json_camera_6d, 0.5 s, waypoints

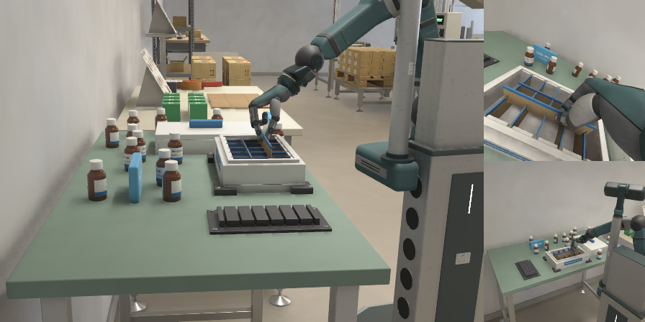R 55 -63 1413, -4 100 -6, -100 -4 -3, 0, tips 15 39 124, 16 53 126, 7 45 63. Base. Camera 393, 2 -97 -26
{"arm": {"position": [0.055, -0.063, 1.413], "rotation": [0.028, -0.061, -0.998, -0.999, -0.041, -0.026], "gripper": 0.000, "thumb": [0.015, 0.039, 0.124], "index": [0.016, 0.053, 0.126], "middle": [0.007, 0.045, 0.063]}, "base": [0.000, 0.000, 0.000]}

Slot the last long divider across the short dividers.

{"arm": {"position": [0.055, -0.037, 1.420], "rotation": [0.027, -0.060, -0.998, -0.999, -0.043, -0.025], "gripper": 0.000, "thumb": [0.016, 0.045, 0.122], "index": [0.017, 0.046, 0.123], "middle": [0.007, 0.045, 0.062]}, "base": [0.000, 0.000, -0.001]}
